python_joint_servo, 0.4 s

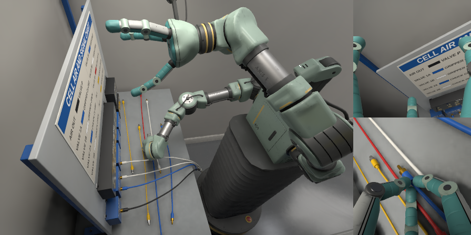R joints 81 4 -105 56 112 -134 8, 604 -189 867, 5 -70 -72, -5 71 -70, 6, tips 0 -11 147, 11 3 146, -10 4 146. L joints 139 11 -95 67 -139 82 -51, 654 43 1536, 98 0 -17, 0 -100 0, 142, tips 0 82 147, 71 -41 147, -71 -41 147. Torso joints 363. Base. Camera 639 403 1732, -19 -65 -74, -98 20 8
right.servo_j([1.418, 0.077, -1.835, 0.970, 1.952, -2.334, 0.142])
right.gripper.move(0.006)
right.move_thumb(0.000, -0.011, 0.147)
right.move_index(0.011, 0.003, 0.146)
right.move_middle(-0.010, 0.004, 0.146)
left.servo_j([2.425, 0.188, -1.664, 1.174, -2.425, 1.426, -0.886])
left.gripper.move(0.142)
left.move_thumb(0.000, 0.082, 0.147)
left.move_index(0.071, -0.041, 0.147)
left.move_middle(-0.071, -0.041, 0.147)
torso.move(0.363)
base.move(0.000, 0.000, 0.000)

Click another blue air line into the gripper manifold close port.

right.servo_j([1.399, 0.073, -1.832, 0.949, 1.926, -2.317, 0.124])
right.gripper.move(0.000)
right.move_thumb(0.000, -0.007, 0.145)
right.move_index(0.005, 0.003, 0.145)
right.move_middle(-0.004, 0.002, 0.145)
left.servo_j([2.423, 0.185, -1.664, 1.167, -2.424, 1.424, -0.888])
